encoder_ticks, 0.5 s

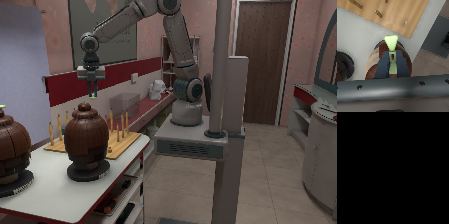R joints -50 13 -26 112 -8 56 94, 460 157 1128, 10 -18 -98, -90 -43 -1, 12. Torso joints 597. Base. Camera -76 1142 1355, 19 -94 -27, -98 -20 2
1475,2197,1753,3323,1961,2682,3116,12,597,0,0,2048

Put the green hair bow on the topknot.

1400,2235,1753,3224,2001,2811,3410,7,597,0,0,2048
